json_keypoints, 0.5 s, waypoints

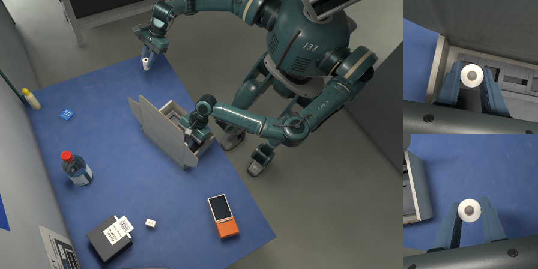R 488 -380 203, 46 3 -89, 7 -100 0, 24. L 584 -45 93, 46 3 -89, 7 -100 0, 24. Base. Camera 940 285 1136, -37 -27 -89, -72 69 9
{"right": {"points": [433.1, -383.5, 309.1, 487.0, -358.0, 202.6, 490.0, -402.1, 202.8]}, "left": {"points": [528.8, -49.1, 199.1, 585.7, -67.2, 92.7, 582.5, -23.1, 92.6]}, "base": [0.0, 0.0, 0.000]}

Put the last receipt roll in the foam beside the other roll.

{"right": {"points": [433.0, -383.4, 309.1, 487.1, -360.8, 202.7, 489.7, -399.1, 202.8]}, "left": {"points": [533.3, -48.1, 187.6, 590.6, -63.8, 81.5, 587.8, -25.1, 81.4]}, "base": [0.2, 0.0, 0.000]}
